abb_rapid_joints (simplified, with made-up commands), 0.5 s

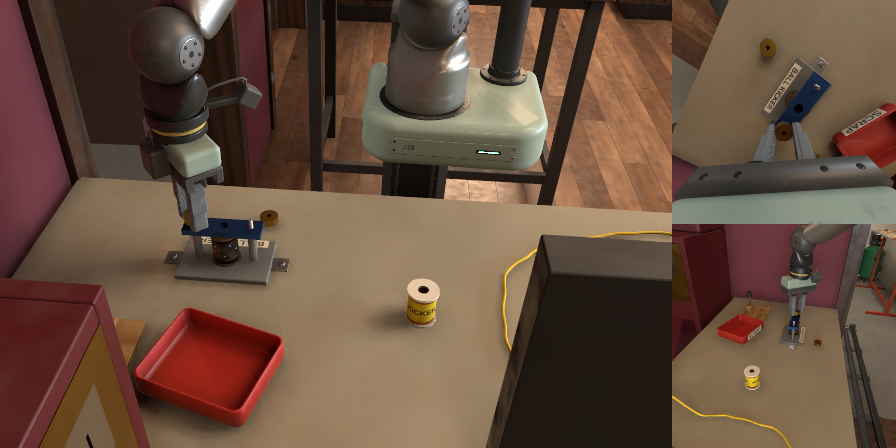R joints 35 32 6 91 -4 57 20, 517 -290 78, 0 0 -100, 75 66 0, 23. Torso joints 475. Camera 1155 -41 601, -77 -8 -63, -11 99 1
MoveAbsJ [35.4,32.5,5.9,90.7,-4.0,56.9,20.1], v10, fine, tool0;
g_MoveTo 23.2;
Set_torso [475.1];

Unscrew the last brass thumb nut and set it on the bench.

MoveAbsJ [46.8,33.9,22.1,90.6,-14.6,58.4,-39.9], v150, fine, tool0;
g_MoveTo 0.1;
Set_torso [474.1];
